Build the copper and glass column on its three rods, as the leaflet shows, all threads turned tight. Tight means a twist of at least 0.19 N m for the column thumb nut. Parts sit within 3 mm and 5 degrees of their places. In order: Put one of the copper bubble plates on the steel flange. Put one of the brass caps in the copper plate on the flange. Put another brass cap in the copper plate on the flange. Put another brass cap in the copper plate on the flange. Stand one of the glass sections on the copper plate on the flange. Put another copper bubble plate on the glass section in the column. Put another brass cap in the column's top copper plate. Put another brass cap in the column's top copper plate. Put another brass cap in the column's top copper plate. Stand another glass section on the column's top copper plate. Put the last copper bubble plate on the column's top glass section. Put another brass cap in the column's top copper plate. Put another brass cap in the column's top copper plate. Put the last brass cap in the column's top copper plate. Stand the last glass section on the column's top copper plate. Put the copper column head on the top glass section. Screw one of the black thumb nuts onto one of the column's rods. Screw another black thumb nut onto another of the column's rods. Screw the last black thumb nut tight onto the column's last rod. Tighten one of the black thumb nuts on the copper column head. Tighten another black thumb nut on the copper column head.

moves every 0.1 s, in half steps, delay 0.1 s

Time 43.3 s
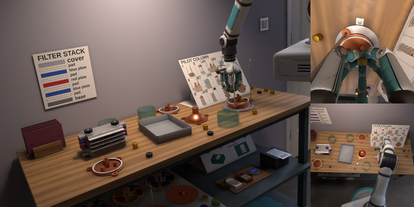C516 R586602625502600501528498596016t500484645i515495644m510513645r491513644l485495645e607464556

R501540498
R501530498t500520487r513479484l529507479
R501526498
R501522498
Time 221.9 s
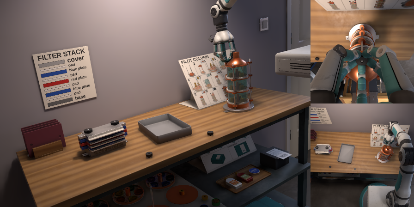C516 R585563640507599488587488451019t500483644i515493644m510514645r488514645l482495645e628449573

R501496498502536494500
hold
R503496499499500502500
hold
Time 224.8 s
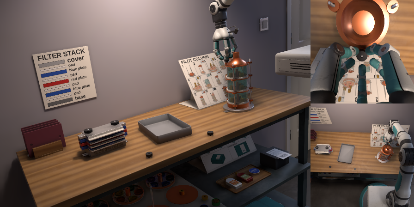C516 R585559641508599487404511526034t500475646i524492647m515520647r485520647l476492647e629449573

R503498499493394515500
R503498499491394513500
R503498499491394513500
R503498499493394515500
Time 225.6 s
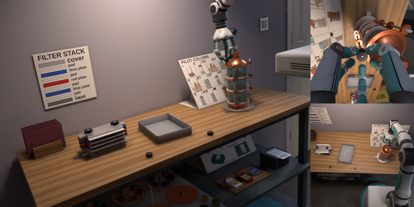C516 R585559641508599487475489404034t500475646i524492647m515520647r485520647l476492647e629449573

R505516496494400513500
R504510498496438509500
R503500499498478503500
R503498499
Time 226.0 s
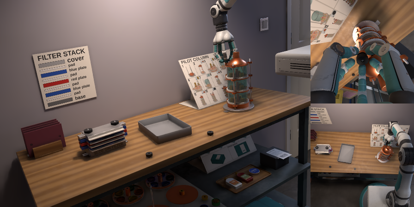C516 R585562640508599487532485406034t500475646i524492647m515520647r485520647l476492647e628450573

hold
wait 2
R503496499t500503500i496502500m498497500r502497500l504501500
Rt500505500i495502500m497496500r503496500l505502500
R503496499502504501500i495502500m497496500r503496500l506502500
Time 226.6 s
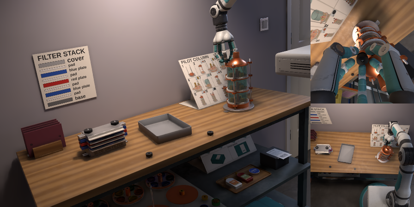C516 R585562640508599487532485407033t500476646i523492647m515520647r486520647l476493647e628450574

R503496499503514499500t500502499i496501498m497496498r503497498l505501498
R503498499504548493500t500510495i485505492m491487492r509487492l515505492
R503498499507584490500t500515492i479507487m487482487r513482487l521507487
R503496499508600488500t500517491i476509485m485481485r514479485l523507485
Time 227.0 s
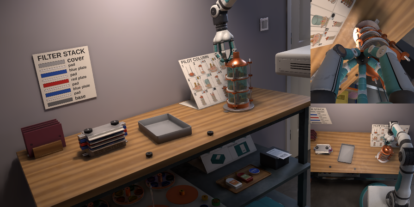C516 R585562640508599488516487402023t500480646i518494646m512515646r489516646l482495646e628450573

R503496499509604487500i477509484m485481485
R503496499507606485500i478510485m485482486r511480486l522505486
R503496499509606487500t500514492i479510486m486483487r510480487l521504487
R503496499509604487500t500514492i480510487m487484488r509481488l520504488
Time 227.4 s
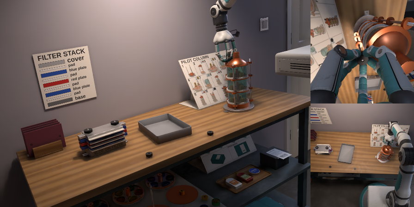C516 R585562640508599488443494418020t500482645i517493646m511514645r491516645l483496645e628450573

R503496499509604487500i481510487m487485488r508482489
R503496499507606485500t500514492i481511487m487486489r507483490l519504489
R503496499507606485500m488487490l518504489
R503496499507604485500t500514492i482511487r506484491
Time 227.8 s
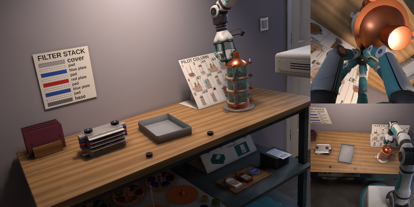C516 R585562640508599488402505482020t500481646i517493646m511513645r491515645l483495645e628450573

R504496498509604487500t500514492i482510488m489488491r506485492l517504490
R504496498509604487500t500514492m490489492l517505490
R504496498507606485500m491489493r507487493
R504496498507606485500i483509489m493489494
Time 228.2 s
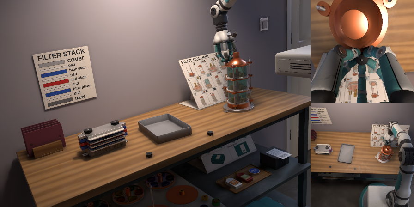C516 R585562640507599488418513556020t500480646i517494646m509514644r489513645l483493646e628449573

R504496498507604485500
R504496498506604487500t500513492i484508490m495489494r507488493
R504498498506606487500i485507490l517507489
R504498498507606485500m496489495
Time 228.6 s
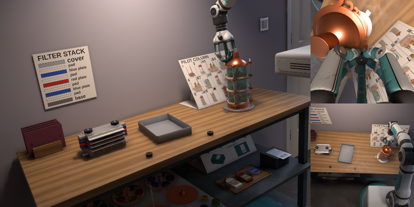C516 R585562640507599488482513598020t500480646i516494646m509514644r488514645l482493647e628449573

R504498498507604485500
R504496498506604487500t500515491i483508489m494487493r510485490l520507486
R504496498506606487500t500515491l522507486
R502498497506606487500t500516491i482508489m493486492r511483489l522507485
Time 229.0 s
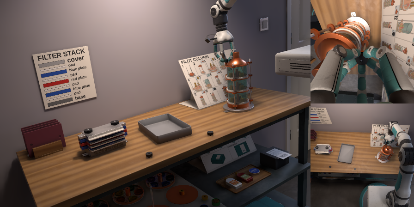C516 R585562640507599488557506582020t500481646i516494645m509514644r488514646l482494647e628449573

R502498497507604485500m493485492r511483488l523507485
R502496497507604485500r511482488
R502498497506606487500
R502498497506606487500t500514491r510482488l522507485
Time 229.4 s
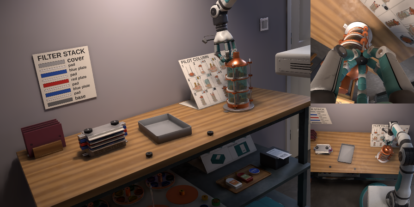C516 R585562640508599488598494518020t500482645i516494645m509515645r489515646l482494646e628449573

R502498497506606487500t500514492i483507490l521506486
R502498497506604487500
R502498497505578489500i482507489m492483490r510481487l522506485
R501498498502536494500
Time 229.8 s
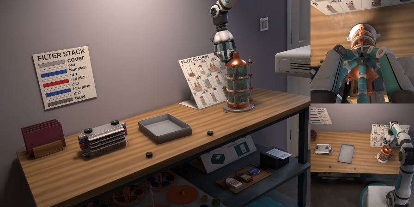C516 R585562640507599488581487443021t500482645i516495645m510515646r489515646l483495646e628449573

hold
Rr510480486
Rr510481487l521506486
R501496498t500507497i491504496m496492496r505490495l510503495
R501494498t500499500i499500500m500499500r500500501l500500501
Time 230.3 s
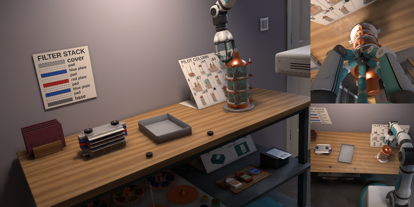C516 R585562640508599488571486431021t500482645i516495645m510515646r489516646l483495646e628450573

R501488498499494502500i501500500m500501500r499500500l499500500
R502480501498482503500m500500499r500500499
R502478501496454507500t500500499i500500499m500500499r500500499l500500499
R502484501493420510500t500499499i500500499m501501499r499501499l499499499
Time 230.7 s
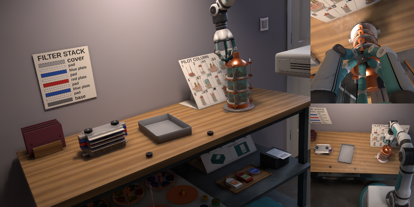C516 R585560641508599487578486439023t500481645i518494646m511517646r489516646l482495646e628449573

R503494499492400512500t500496501i505498500m503504500r497504500l495498500
R503498499491394513500t500496502i505498501m503503501l495498501
R503498499490394515500t500496502i505498501m503503501l496498501
R503498499490394515500
